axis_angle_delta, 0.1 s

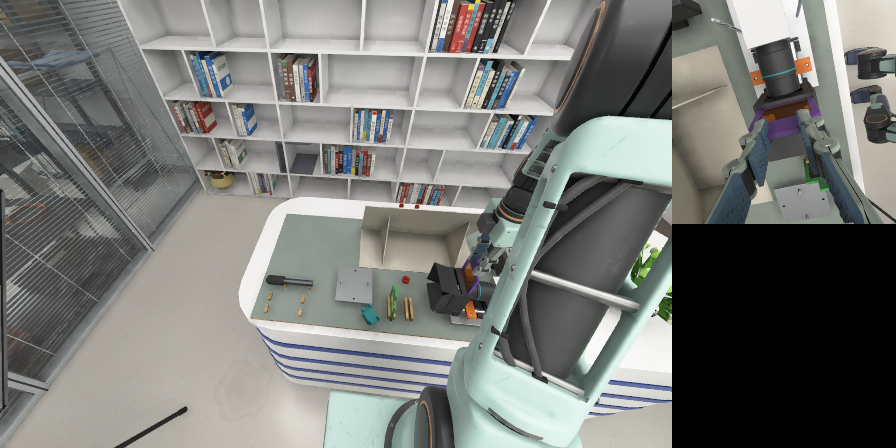R 427 -181 245, 3 -1 -100, -100 -1 -3, 31. Base. Camera 1 144 787, 69 7 -72, 11 -99 0

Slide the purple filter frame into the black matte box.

position: 0.1 0.0 -0.5; rotation: -0.14 0.99 -0.04 0.7; gripper: 1.9
base: 0.0 0.0 0.0
